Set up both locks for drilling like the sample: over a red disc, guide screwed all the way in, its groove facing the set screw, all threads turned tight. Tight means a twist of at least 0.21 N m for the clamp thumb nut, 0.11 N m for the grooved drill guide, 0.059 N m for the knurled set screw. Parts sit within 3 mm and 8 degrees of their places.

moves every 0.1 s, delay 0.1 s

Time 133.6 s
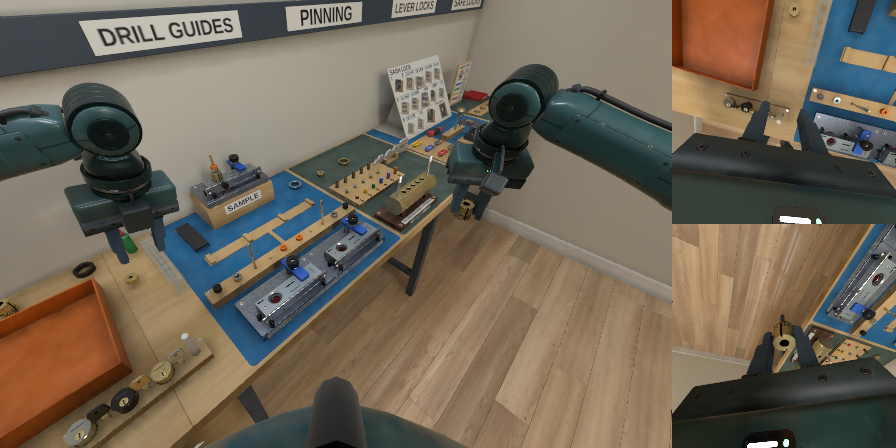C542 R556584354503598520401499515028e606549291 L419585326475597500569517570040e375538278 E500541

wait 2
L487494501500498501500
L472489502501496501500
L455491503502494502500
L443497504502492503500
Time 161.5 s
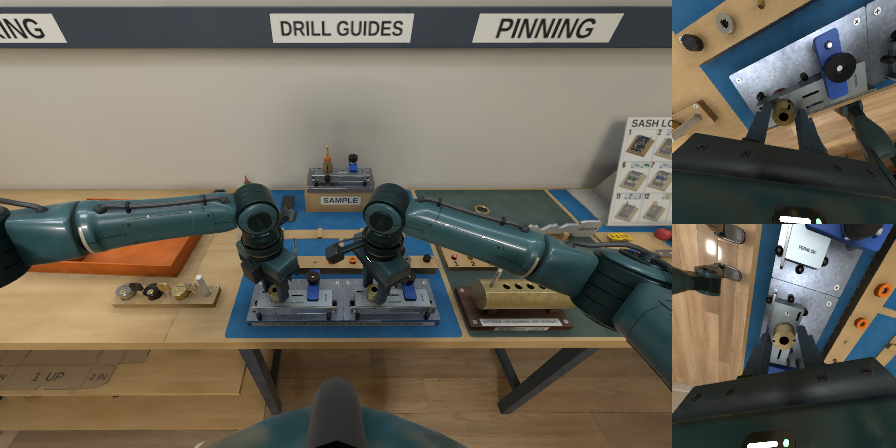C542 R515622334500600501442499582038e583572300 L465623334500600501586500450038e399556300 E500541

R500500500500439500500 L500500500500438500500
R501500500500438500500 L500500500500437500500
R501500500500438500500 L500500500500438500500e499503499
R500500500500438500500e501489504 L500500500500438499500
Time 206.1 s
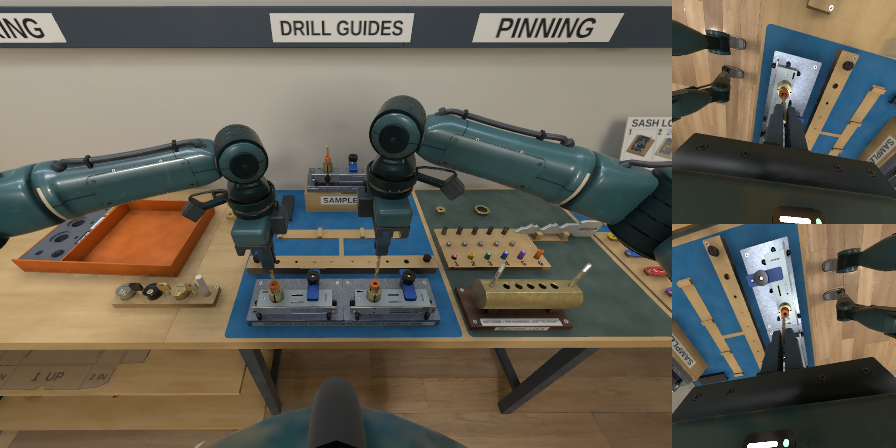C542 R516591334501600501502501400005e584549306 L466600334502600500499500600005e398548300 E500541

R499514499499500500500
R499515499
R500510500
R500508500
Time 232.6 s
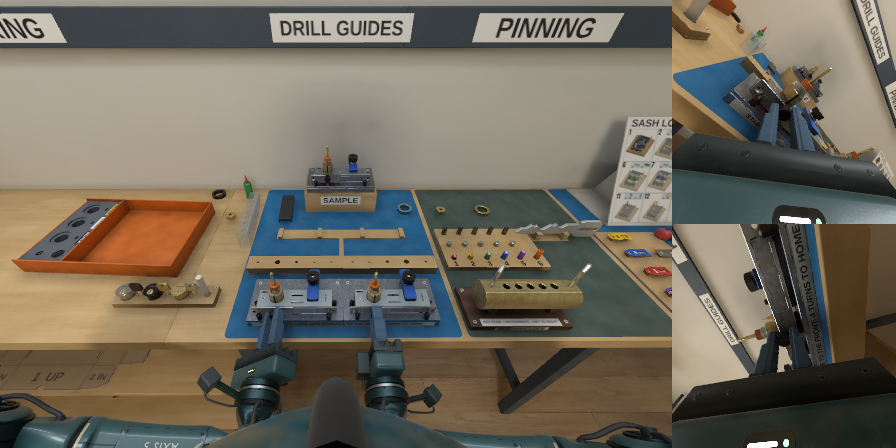C542 R516626327499500600481598500017e588607260 L465627326500500600584446500016e396599266 E500541

R500499500499501562500 L500499500501500556500
R500499500499501562500e498504491 L500499500501500556500
R500499500500501562500 L500499500501500556500
R500499500500501562500 L500499500501500556500e503493514
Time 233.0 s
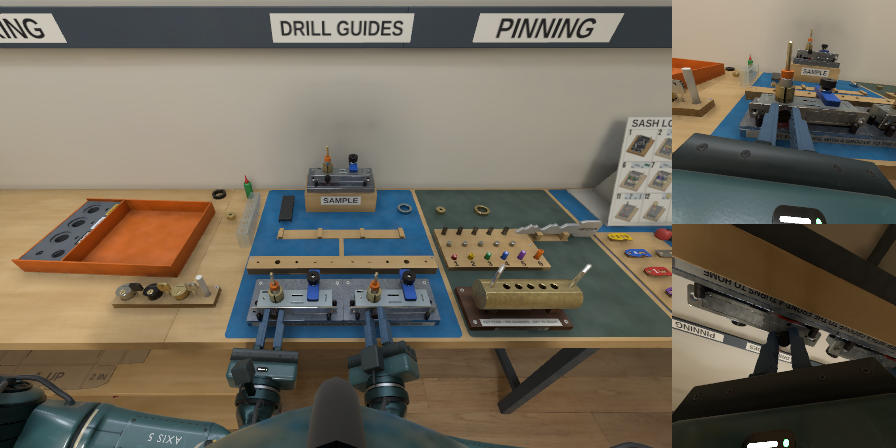C542 R516627327499501600412547499017e588609256 L465627326499500600597524501016e397597271 E500541

R500499500500501562500 L500499500501501556500
R500499500500501562500e498503491 L500499500500500555500
R501499500500501558500 L500500500500500552500
R500501500500500538500 L500500500500500534500
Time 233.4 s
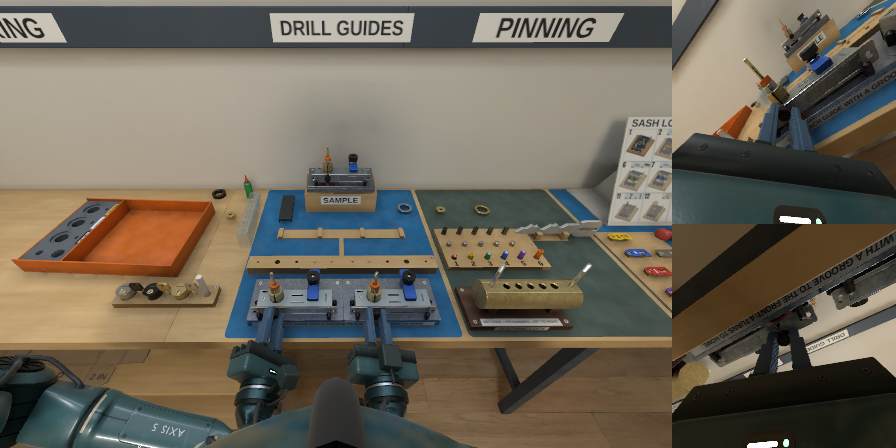C542 R516626327499500600408462499017e587611251 L465627326500500600551586501017e398594276 E500541

L500500500500500514500
L500500500500500503500
hold
R500501500500500501512 L500500500500500500512
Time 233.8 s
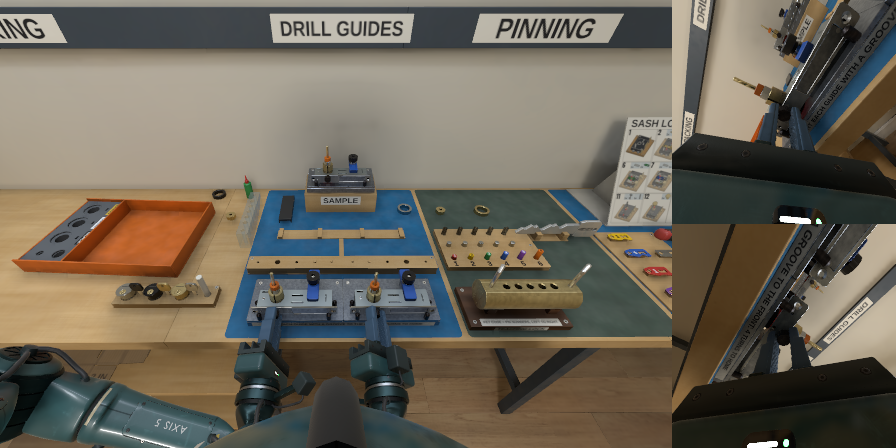C542 R516626327499500600425434499016e586612250 L465627326499500600523597501017e399593278 E500541

hold
hold
hold
R500499498 L500499498
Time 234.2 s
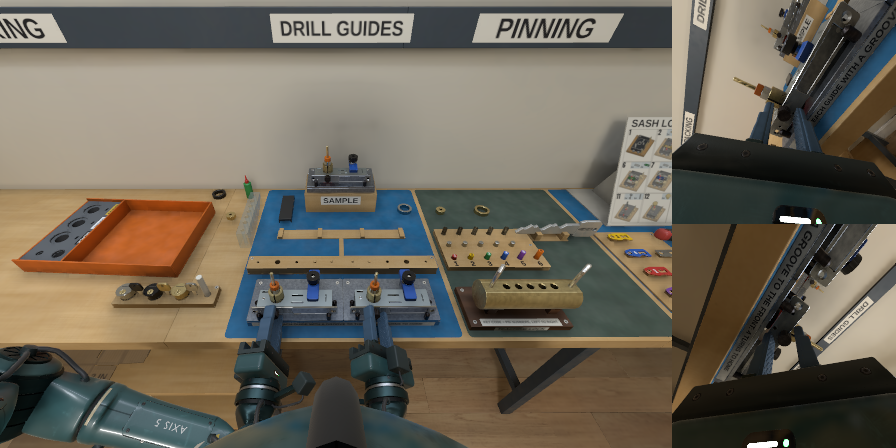C542 R516626327499500600426433499028e586612250 L465627326499500600523597501029e399593278 E500541

R502497487 L498497488
R506492478 L495493478
R516477483e522490493 L484478482e477493486
R527462494e531482499 L473462493
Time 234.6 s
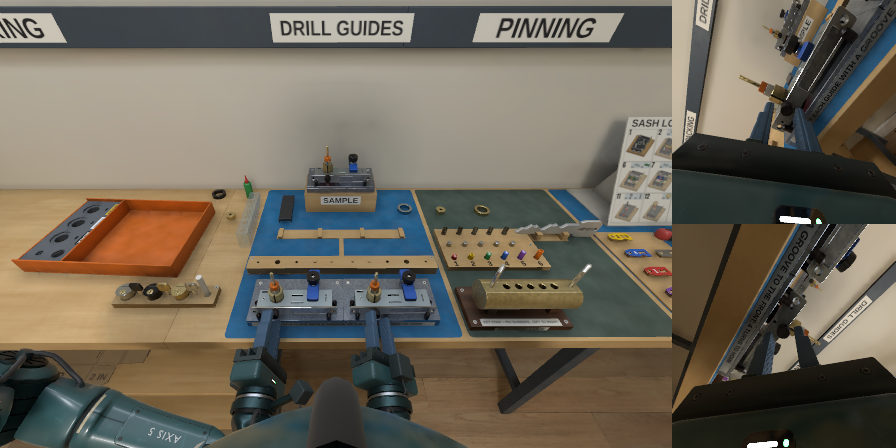C542 R517625322499500600426433499028e588611247 L464626321500500600523597500029e398593276 E500541

R532455501e535477501 L468455501
R531456502e532476500 L470456502
R525464502e525480500 L475464501
R517475501e517485500 L482475500
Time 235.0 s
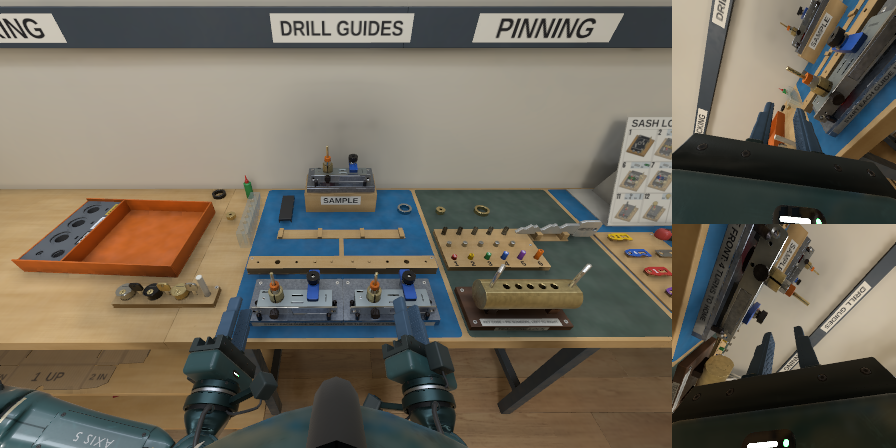C542 R529608321499500600426433499028e602603246 L452609320500500600523597500029e383582271 E500541

R509487501 L491487500
hold
L500500501
R500500500500500500500
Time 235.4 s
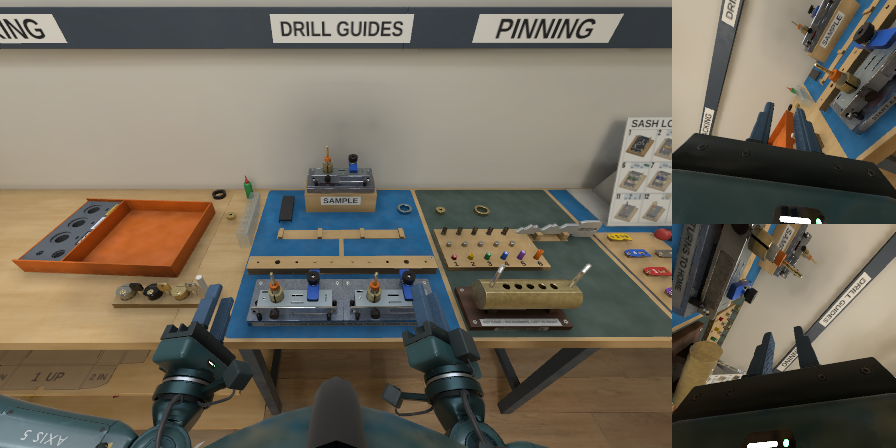C542 R533601321499500600426433499028e607598247 L448602320500500600523597500029e378576269 E500541

hold
hold
hold
hold
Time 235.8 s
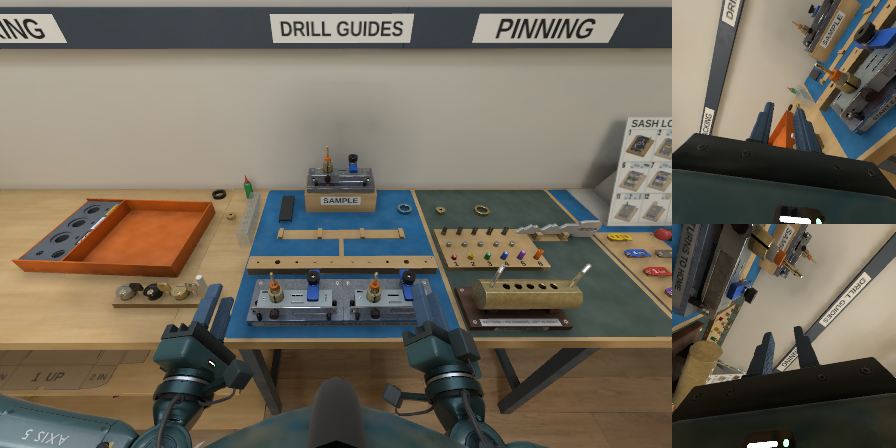C542 R533601321499500600426433499028e607598247 L448602320499500600523597501029e378576269 E500541

hold
hold
hold
hold
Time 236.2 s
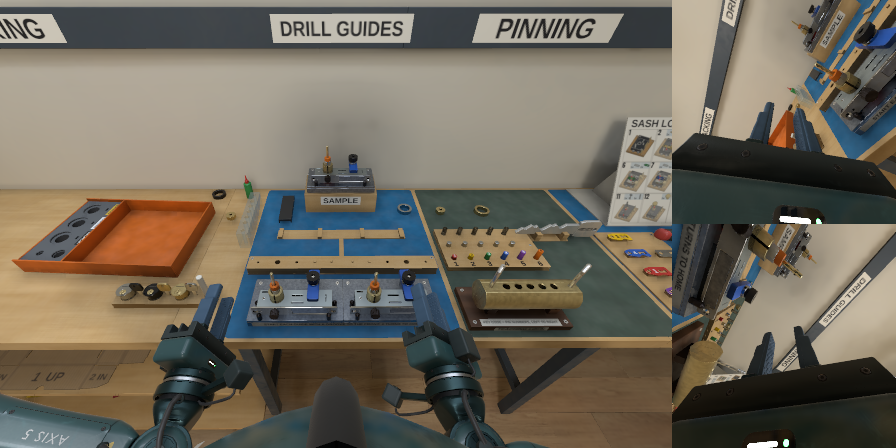C542 R533601321499500600426433499028e607599247 L448602320499500600523597501029e378576269 E500541

done
